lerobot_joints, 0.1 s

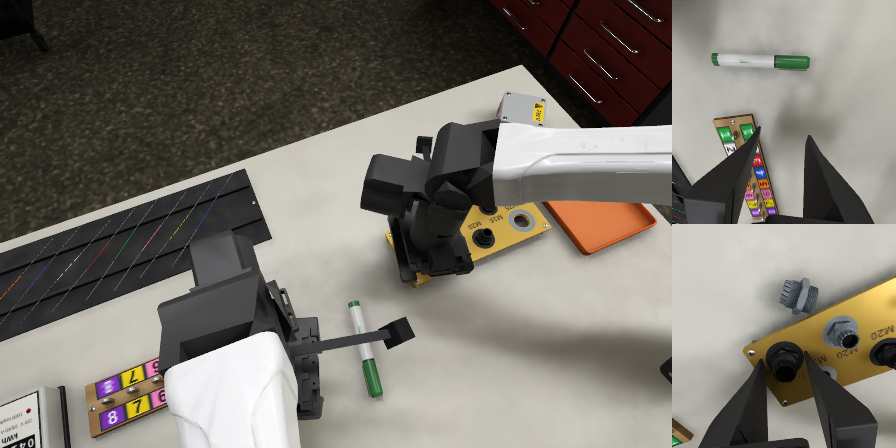R joints 42 40 70 70 91 -115, 431 -25 34, 1 -1 -100, -39 -92 0, 45. L joints 10 3 106 70 90 72, 321 210 100, 1 -1 -100, -88 47 -1, 51. Camera 241 217 612, 42 -23 -88, -52 -85 -3
{"right_j1.pos": 41.7, "right_j2.pos": 40.2, "right_j3.pos": 70.1, "right_j4.pos": 69.7, "right_j5.pos": 90.5, "right_j6.pos": -115.1, "right_grip.pos": 60, "left_j1.pos": 10.1, "left_j2.pos": 3.1, "left_j3.pos": 106.2, "left_j4.pos": 70.3, "left_j5.pos": 89.6, "left_j6.pos": 71.8, "left_grip.pos": 68}

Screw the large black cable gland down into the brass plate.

{"right_j1.pos": 41.7, "right_j2.pos": 40.1, "right_j3.pos": 70.3, "right_j4.pos": 69.7, "right_j5.pos": 90.5, "right_j6.pos": -115.1, "right_grip.pos": 26, "left_j1.pos": 10.1, "left_j2.pos": 3.1, "left_j3.pos": 106.2, "left_j4.pos": 70.3, "left_j5.pos": 89.6, "left_j6.pos": 71.8, "left_grip.pos": 68}
